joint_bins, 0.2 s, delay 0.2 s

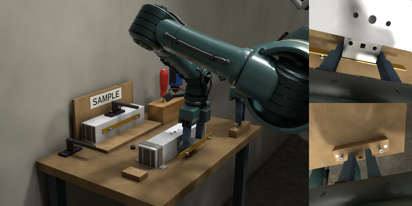R joints 94 69 -104 132 -96 81 -117, 329 -253 53, 0 0 -100, 1 -100 0, 20. L joints 111 8 -122 107 -79 58 91, 375 -2 39, 4 0 -100, 1 -100 0, 65. Torso joints 369. Base. Camera -158 971 497, 54 -79 -29, -82 -57 0

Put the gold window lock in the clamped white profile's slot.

128 128 128 128 128 128 128 47 127 128 128 124 129 129 124 129 128 128 128 128
